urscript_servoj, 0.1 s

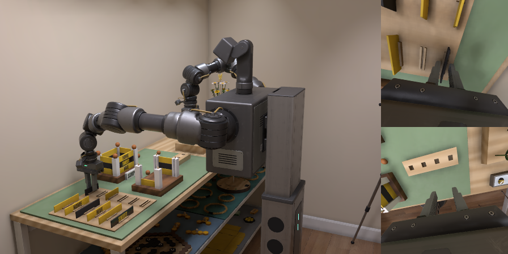R joints 127 46 -123 120 -73 18 -20, 455 -335 190, 0 0 -100, -1 -100 0, 37. L joints 95 6 -124 47 -67 26 45, 672 191 39, 0 0 -100, 100 -1 0, 21. Torso joints 687. Base. Camera -464 1445 727, 44 -86 -25, -89 -45 -2
servoj([2.2123, 0.8062, -2.1531, 2.0952, -1.2753, 0.3220, -0.3566]) # right
rq_move(168) # right
servoj([1.6523, 0.0968, -2.1726, 0.8234, -1.1670, 0.4520, 0.7906]) # left
rq_move(207) # left
set_torso([0.687])
set_base([0.000, 0.000, 0.0000])

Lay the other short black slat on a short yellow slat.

rq_move(251) # left
set_base([0.000, 0.000, 0.0005])
